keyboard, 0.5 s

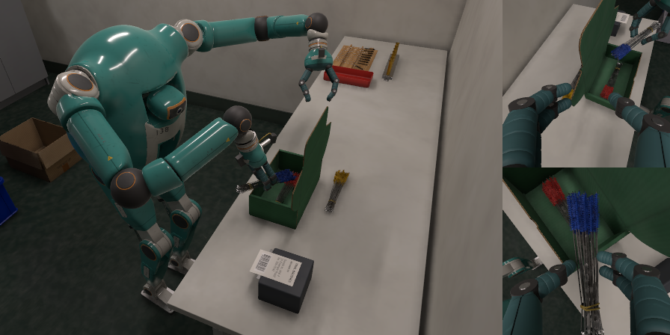R 32 736 848, 29 95 14, 56 -5 -83, 29, tips 0 -23 144, 12 22 146, -12 25 147. L 218 603 1101, 4 74 -68, -100 9 4, 50, tips 0 39 146, 12 -28 147, -12 -28 147. Base. Camera 894, 0 63 78, 100 0 0

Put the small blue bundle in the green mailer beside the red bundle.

R> d63 f6 w70 k4 q26 j5 x14 L> d26 f42 s14 i9 e13 l2 x14 thumb 0 -10 0 index 0 3 0 middle 0 3 0
